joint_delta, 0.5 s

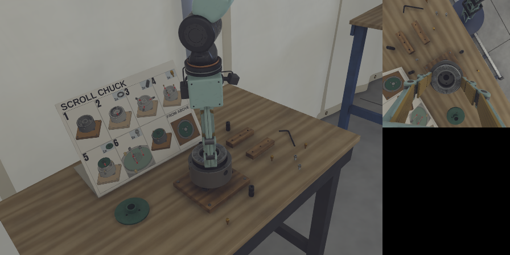R joints 58 38 114 0 28 -18, 401 -589 1001, 0 0 -100, 64 76 0, 98. Torso joints 223. Camera 922 -4 1597, -52 -65 -56, -75 66 -8

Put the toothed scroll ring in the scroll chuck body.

R500511503500486500492
